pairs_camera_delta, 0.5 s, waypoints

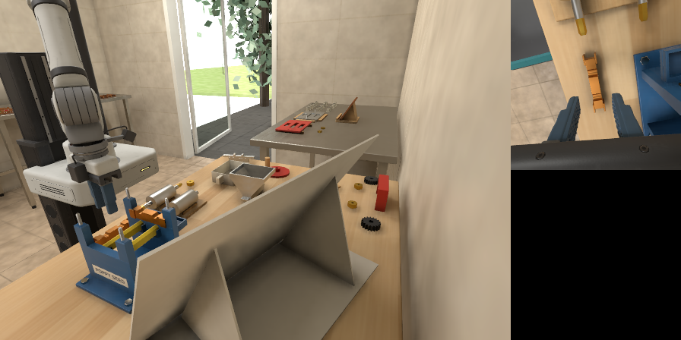R -341 80 612, 2 92 40, 84 20 -51, 37. Base. Camera 1245, -2 -92 -39

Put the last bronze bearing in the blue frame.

position x=+1 y=+64 z=+30 rotation rx=-0.5 ry=-4.3 rz=-1.5
